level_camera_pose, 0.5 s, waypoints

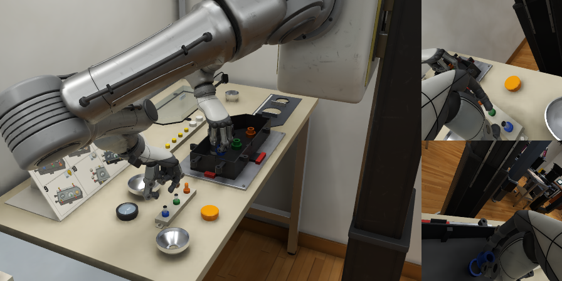R 24 619 1144, 0 100 0, 44 0 -90, 13, tips 16 37 134, 26 67 136, 7 65 135, -11 47 60. L -118 616 893, 0 100 0, -77 0 -63, 14, tips 16 -29 122, 18 -72 124, 7 -47 81, -11 -43 71. Base. Camera 694, 0 47 88, 100 1 0
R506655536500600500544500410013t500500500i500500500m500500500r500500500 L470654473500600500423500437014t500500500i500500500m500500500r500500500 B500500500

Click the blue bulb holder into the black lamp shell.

R506658536500600500544500410000t499516495i498488496m500495498r500499500
